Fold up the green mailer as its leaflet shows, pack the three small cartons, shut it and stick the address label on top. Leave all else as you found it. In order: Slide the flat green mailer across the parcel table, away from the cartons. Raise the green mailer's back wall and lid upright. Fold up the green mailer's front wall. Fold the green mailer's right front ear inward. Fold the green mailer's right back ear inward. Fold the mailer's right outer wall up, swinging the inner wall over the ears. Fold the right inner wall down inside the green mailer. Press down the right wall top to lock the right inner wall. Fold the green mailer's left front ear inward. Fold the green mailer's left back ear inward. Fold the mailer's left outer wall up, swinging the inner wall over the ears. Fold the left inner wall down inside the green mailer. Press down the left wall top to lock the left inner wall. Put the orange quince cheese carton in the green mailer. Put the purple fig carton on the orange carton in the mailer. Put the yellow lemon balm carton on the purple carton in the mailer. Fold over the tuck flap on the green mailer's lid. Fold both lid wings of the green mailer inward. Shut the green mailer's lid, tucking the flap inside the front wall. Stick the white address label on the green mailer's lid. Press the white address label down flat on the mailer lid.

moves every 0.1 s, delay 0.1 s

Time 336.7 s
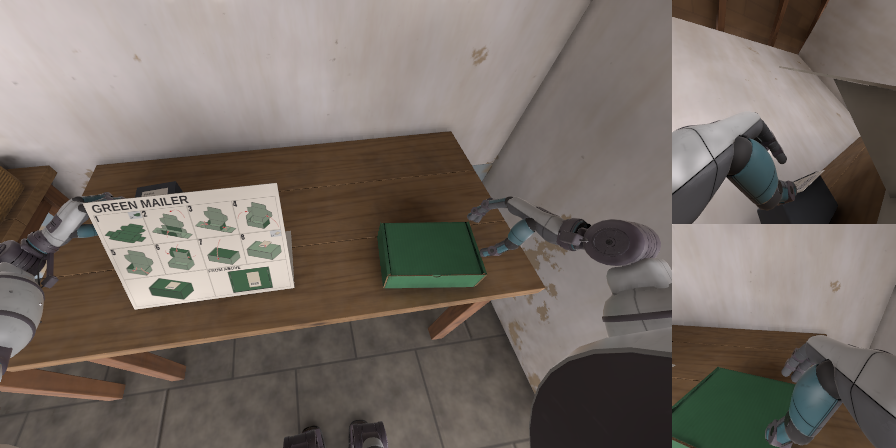C555 R591648346447584507498491600080t521508653i529608655m506608654e633625205 L351656371557553563464585461018t521469653i523415655m508446593e364621239

hold
L506509492e509510494
L512518486e514517489
L515521493
L513514506
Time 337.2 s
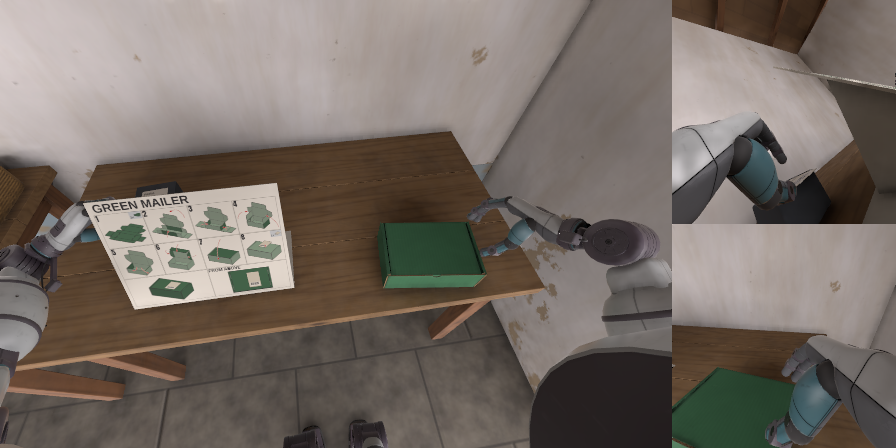C555 R591648346447584507498491600080t521508653i529608655m506608654e633625205 L355661368556553563464585461018t521469653i523415655m508446593e368626236

L513510514
L513511514
L510508512
L508504508
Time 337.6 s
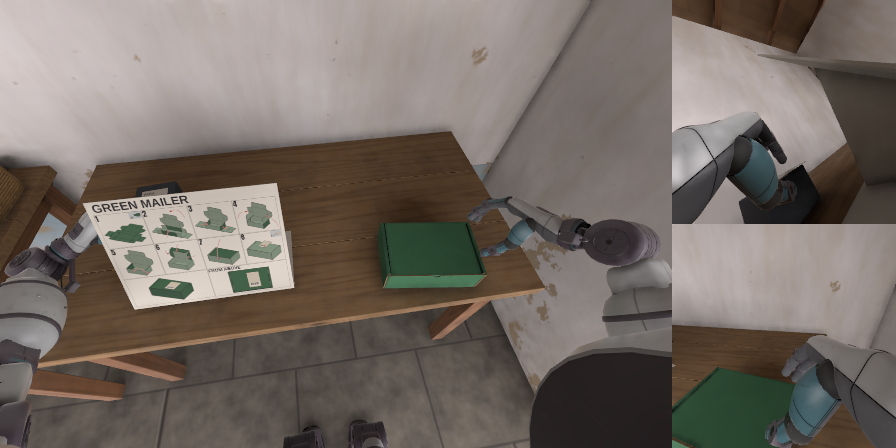C555 R591648346447584507498491600080t521508653i529608655m506608654e633625205 L359665372557553563464585461018t521469653i523415655m508446593e372627241

L504501504
L501500501
hold
hold
